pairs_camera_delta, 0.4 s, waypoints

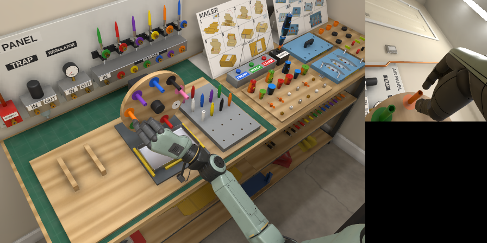R -129 8 970, -66 -61 44, -48 -10 -87, 12, tips 19 34 148, 21 79 150, 8 52 87, -14 49 76. Base. Camera 1732, 3 -67 -74

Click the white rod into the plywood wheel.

position x=+2 y=+2 z=-2 rotation rx=-0.1 ry=+0.0 rz=-0.3 grip=+4 thumb thumb_x=+0 thumb_y=-2 thumb_z=+0 index index_x=+0 index_y=+3 index_z=+0 middle middle_x=+0 middle_y=+1 middle_z=+3 ring ring_x=+0 ring_y=-1 ring_z=+3 | base forward=+0 left=+0 turn_left=+0.0
